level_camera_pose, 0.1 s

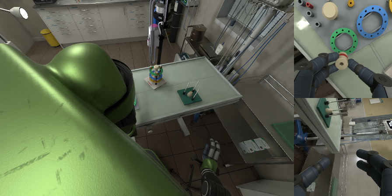R 341 615 104, 46 17 87, 8 -99 15, 49, tips 0 -34 145, 12 33 146, -12 33 146. L -157 601 477, -3 100 -3, 42 4 91, 13, tips 0 15 145, 12 -16 146, -12 -14 147. Base. Head 52 57. Camera 812, 0 83 55, 100 0 0
R585654276546517587508401515049t500500500i500500500m500500500 L461650369497600497542504591013t500500500i500500500m500500500 B500500500 E500500

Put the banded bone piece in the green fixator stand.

L477648371498600497549503587000t500494498i500505499m500506498
